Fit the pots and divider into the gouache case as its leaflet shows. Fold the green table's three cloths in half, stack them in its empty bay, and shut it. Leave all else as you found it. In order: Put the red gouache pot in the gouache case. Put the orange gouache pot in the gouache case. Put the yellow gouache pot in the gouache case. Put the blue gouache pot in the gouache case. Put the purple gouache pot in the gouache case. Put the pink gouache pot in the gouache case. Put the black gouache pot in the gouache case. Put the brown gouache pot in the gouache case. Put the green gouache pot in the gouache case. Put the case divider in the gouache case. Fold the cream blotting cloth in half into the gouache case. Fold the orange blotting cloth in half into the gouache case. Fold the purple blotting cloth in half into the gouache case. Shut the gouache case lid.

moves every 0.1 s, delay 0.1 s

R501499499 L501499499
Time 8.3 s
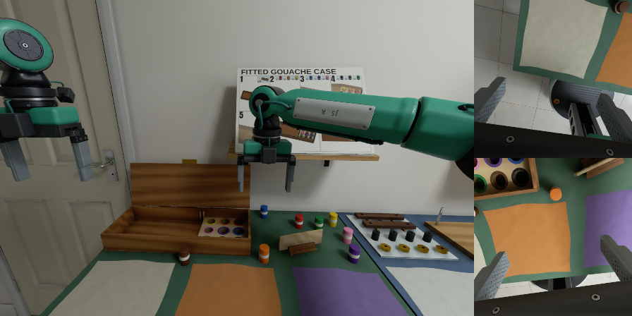C517 R518556362500600500600500500110e593513308 L414534332500600500600500501110e372496251 E500517

E500510
E500536
E500569
E500596
E500604
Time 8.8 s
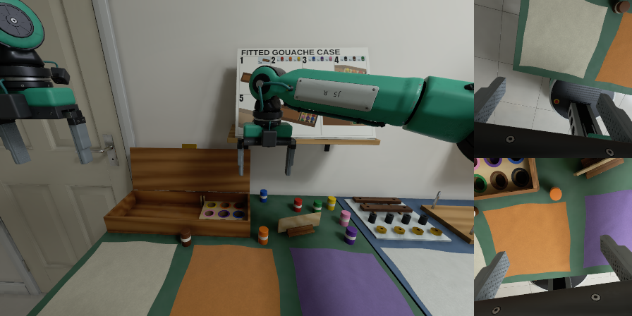C523 R518553362500600499600500500110e593511309 L414531332500600500600500501110e372493251 E500523

E500591
E500560
hold
hold
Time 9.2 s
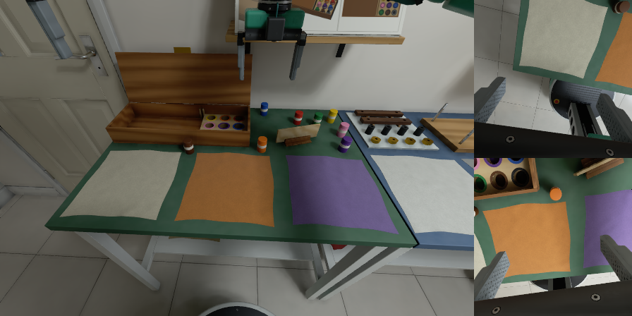C544 R518545365500600499600500500110e593503312 L414523335500600500600500501110e372485254 E500544

hold
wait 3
E498499
E482494
E453484
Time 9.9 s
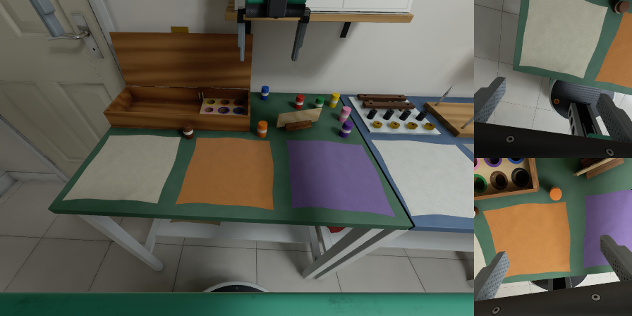C548 R518544366500600499600500500110e593501313 L414522336500600500600500501110e372484255 E500548

E418473
E391465
E380461
E389464
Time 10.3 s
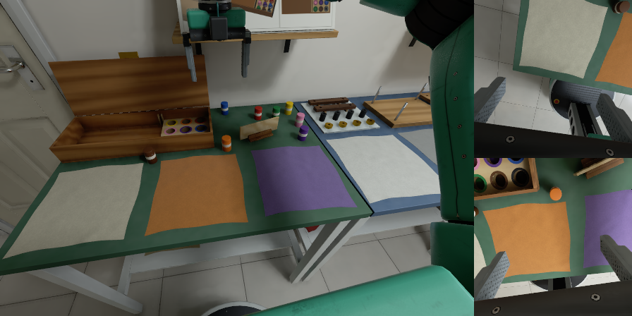C543 R481545365500600500596500527110e568503333 L389524308500600500596500527110e370486219 E485543

E415472
hold
hold
hold
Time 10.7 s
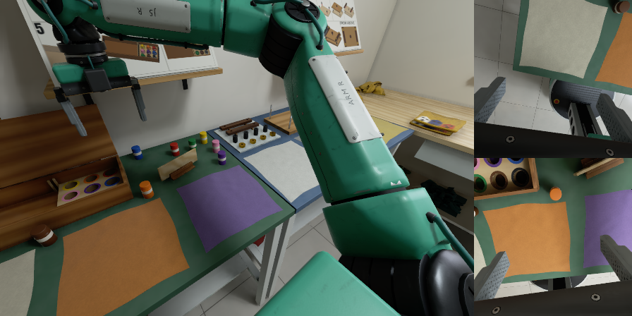C536 R432548347501600500580500560110e524506350 L367526260500600500579500561110e383488170 E463536

hold
hold
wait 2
E505496
E526483
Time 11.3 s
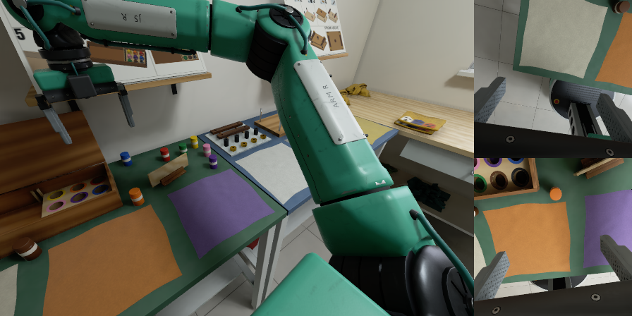C535 R427548343501600500577500564110e518506350 L366527253500600500576500565110e386489164 E460535

E554463
E577448
E581445
E561458
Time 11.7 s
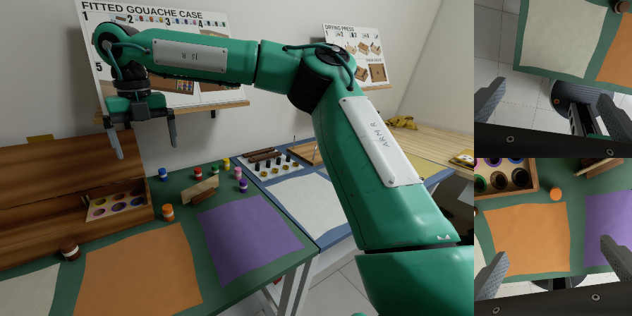C527 R453552355501600500589500546110e544509343 L374530280500600500588500547110e375492189 E472527

hold
hold
hold
hold
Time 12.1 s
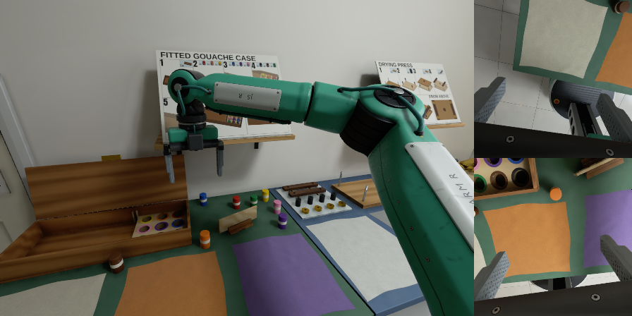C520 R475554361501600500595500531110e563512333 L385533300500600500595500532110e370495209 E482520

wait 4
B501501500
B502501500
B503502500
B504503500
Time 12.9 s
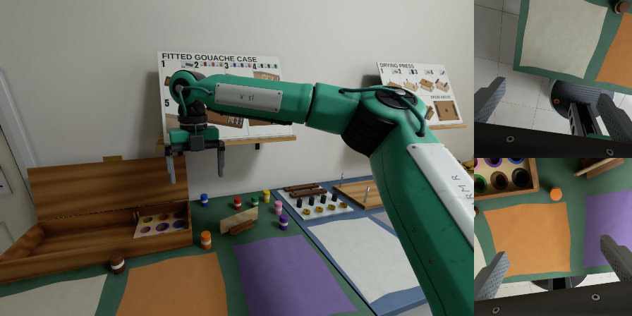C520 R475554361500600500595500531110e563512333 L385533300500600500595500532110e370495210 E482520

B504504500
B505504500
B506504500
B507505500
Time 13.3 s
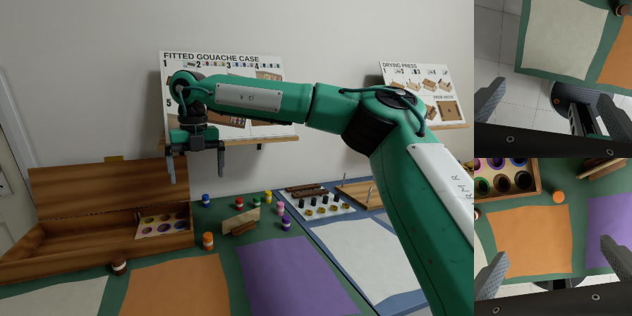C520 R475555361501600500595500531110e563512333 L385533300500600500595500532110e370495210 E482520

B507506500
B508506500
B508506500
B508506500
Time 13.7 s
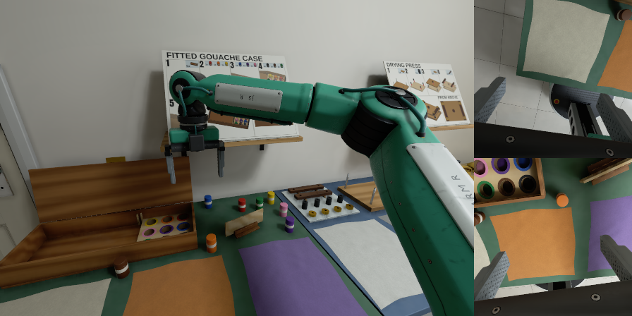C520 R475555361500600500595500531110e562512334 L385533300500600500595500532110e370495210 E482520

B509506500
B509507500
B509507500
B509507500
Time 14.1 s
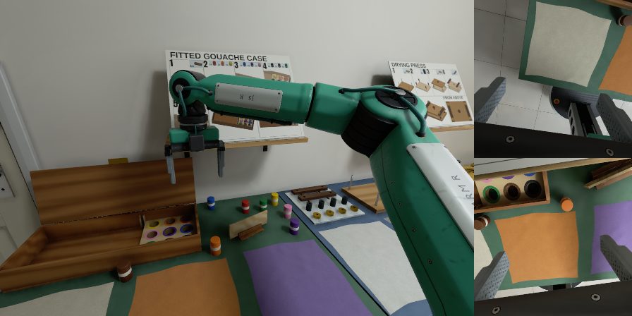C520 R475555361500600500595500531110e563512333 L385533300500600500595500532110e370495210 E482520

B509506500
B508506500
B508506500
B508506500
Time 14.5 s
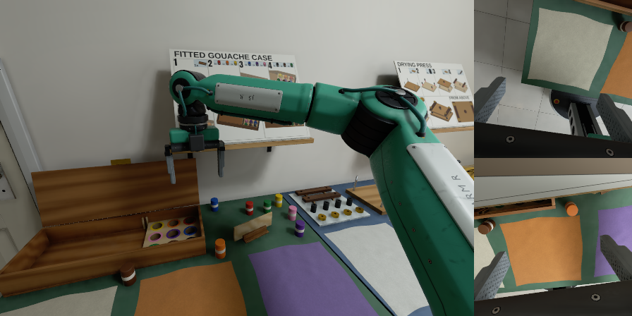C520 R475555361501600500595500531110e563512333 L385533300500600500595500532110e370495210 E482520

B507506500
B506505500
B506505500
B506504500
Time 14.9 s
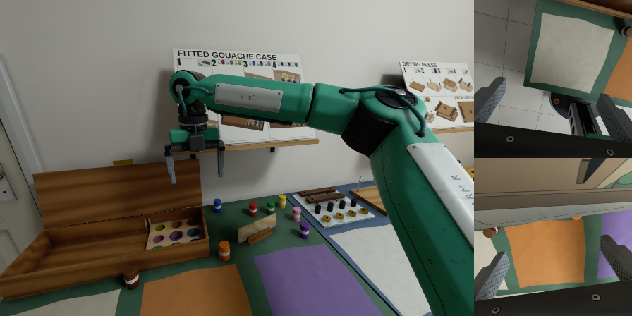C520 R475555361501600500595500531110e563512333 L385533300500600500595500532110e370495210 E482520

B505503500
B503502500
B502502500
B502502500
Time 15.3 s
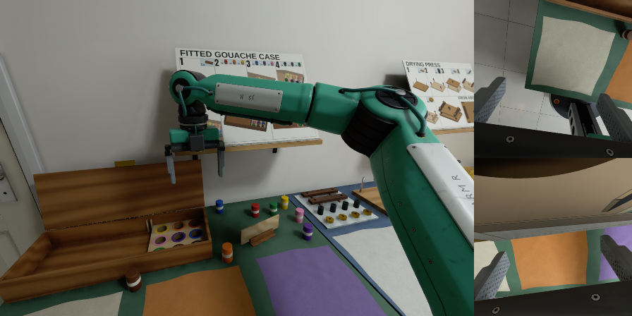C520 R475555361501600499595500531110e563512333 L385533300500600500595500532110e370495209 E482520

hold
hold
hold
B501501500
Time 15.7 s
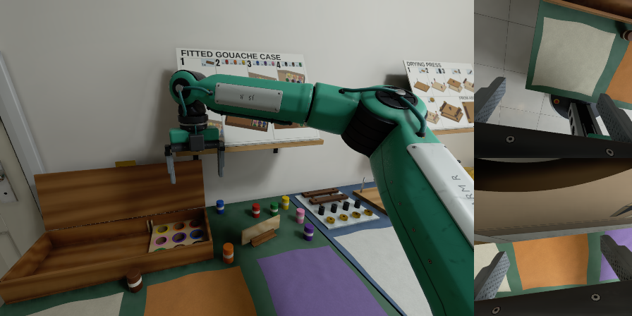C520 R475555361501600500595500531110e563512333 L385533300500600500595500532110e370495210 E482520

B502501500
B502502500
B502502500
B503502500
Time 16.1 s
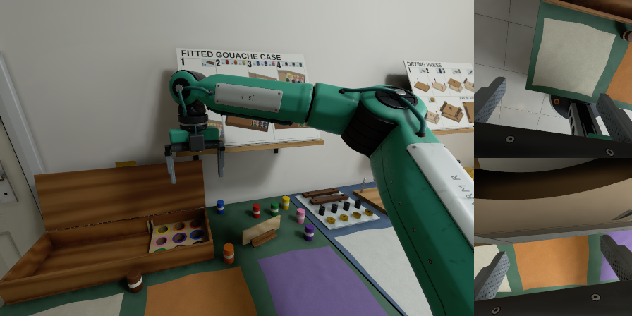C520 R475554361500600500595500531110e563512333 L385533300500600500595500532110e370495210 E482520

B504502500
B504503500
B504503500
B504503500
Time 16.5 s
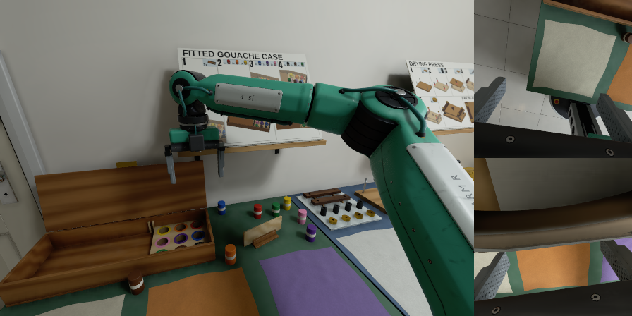C520 R475554361500600500595500531110e562512333 L385533300500600500595500532110e370495210 E482520

B504503500
B504503500
B505503500
B505504500
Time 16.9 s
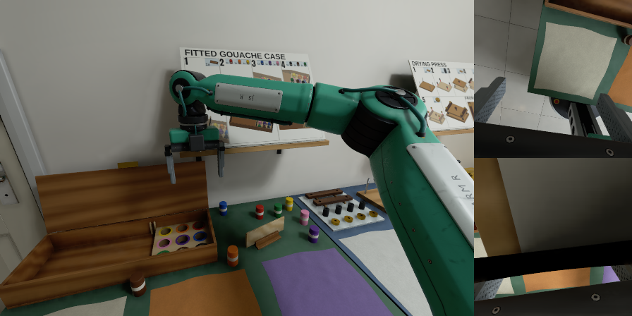C520 R475554361500600500595500531110e563512333 L385533300500600500595500532110e370495210 E482520

B504504500
B504503500
B504502500
B503502500
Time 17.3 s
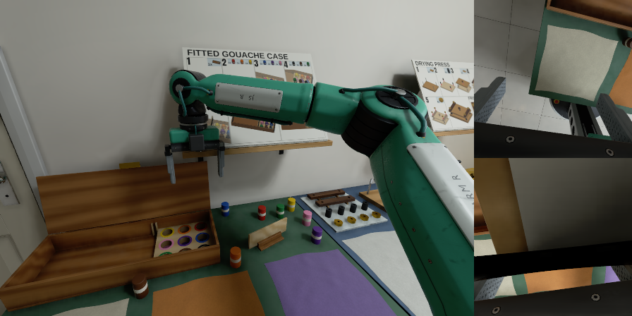C520 R475554361500600500595500531110e563512333 L385533300500600500595500532110e370495210 E482520

B503503500
B503503500
hold
B502501500
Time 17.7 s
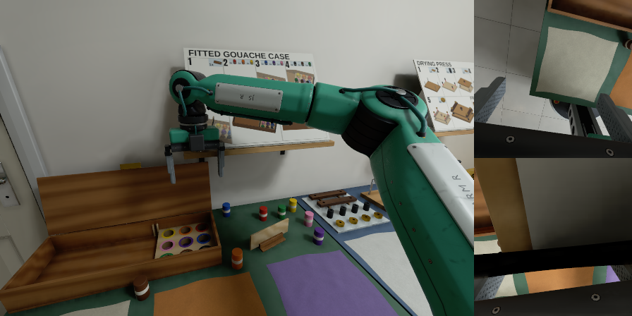C520 R475554361500600500595500531110e563512333 L385533300500600500595500532110e370495210 E482520

hold
hold
hold
hold
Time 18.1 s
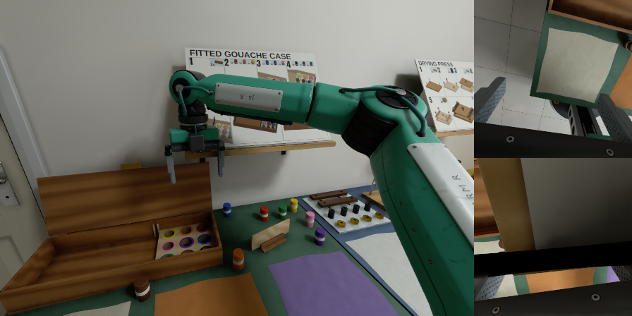C520 R475554361500600500595500531110e563512333 L385533300500600500595500532110e370495210 E482520

R506502500500503500460
R511506501500507500460
R518510503500512500460
R522514505500515500474
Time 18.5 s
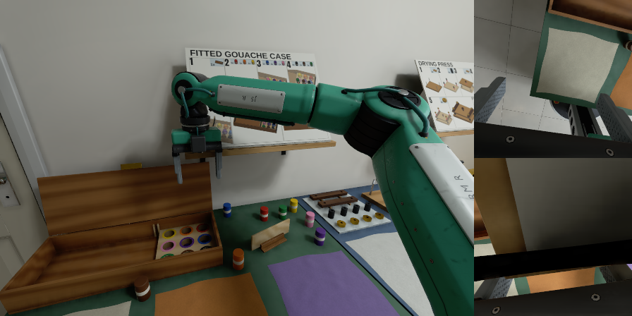C520 R477556361501600500596499527076e565512333 L385533300500600500595500532110e370495210 E482520

R525515505500517501500
R525516505500517501500
R525518506499517500500e520505499
R527523507497518499500e520506499
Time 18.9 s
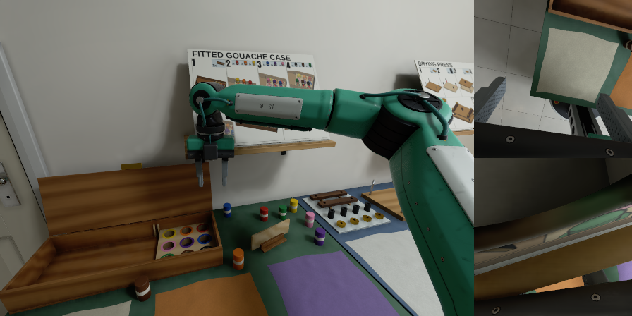C520 R485560363499600502600500505050e574514333 L385533300500600500595499532110e370495210 E482520

R532530508496519499500
R536536510496519499500
R504502504500500501500 L505499504 B500500500
R500502503498497500500
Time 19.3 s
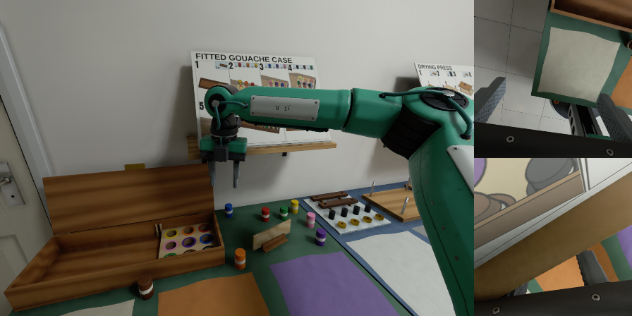C520 R492561365499600505599502486050e583513333 L386533301501600501595499532110e372495213 E482520

hold
hold
hold
R501502498
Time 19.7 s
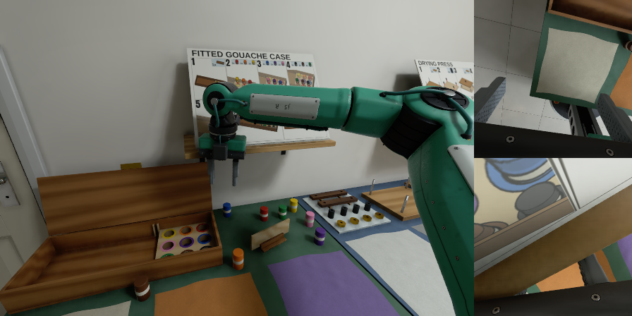C520 R491560364498600506599503487050e580512331 L385533300500600500595500532110e370495210 E482520

R501501499
R501500499
R501499499
R501499497e498496499
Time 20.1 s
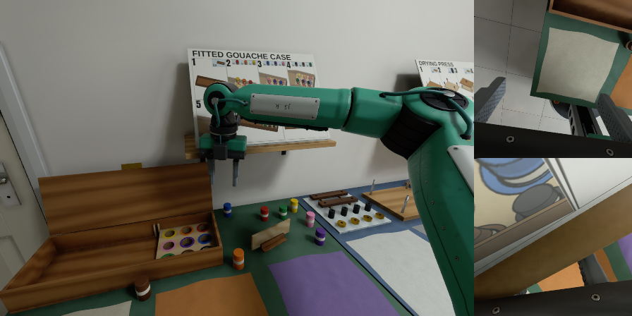C520 R491560364498600505599503486050e580513331 L385533300500600500595500532110e370495210 E482520

R502497492
R505496485500499500500
R508494479
R511494476500498499500
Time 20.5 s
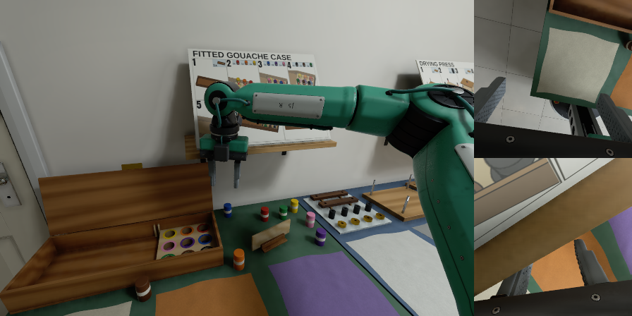C520 R493559360498600505599502486050e582511330 L385533300500600500595500532110e370495210 E482520

R512496475500496499500
R513498475500495499500
R513498475500495499500e513497493
R512498477500495499500e511497493
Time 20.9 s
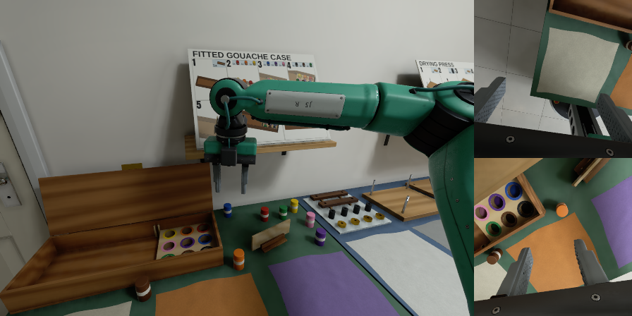C520 R497558350499600505600501492050e587511327 L385533300500600500595500532110e370495210 E482520

R509499481500496499500e508498495
R506500488
R503499494500499499500
hold
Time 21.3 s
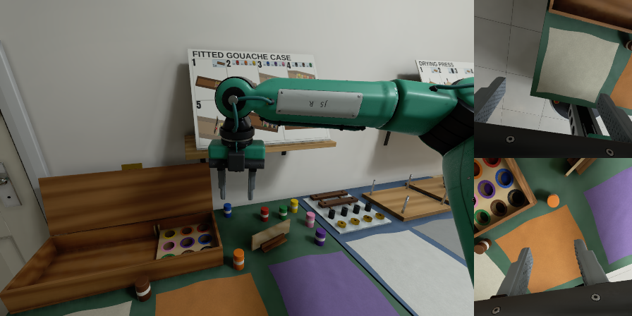C520 R500558344500600505600500496050e591509325 L385533300500600500595500532110e370495210 E482520

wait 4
R501499499
hold
hold
R507505501501499501500
R513511503502497501500
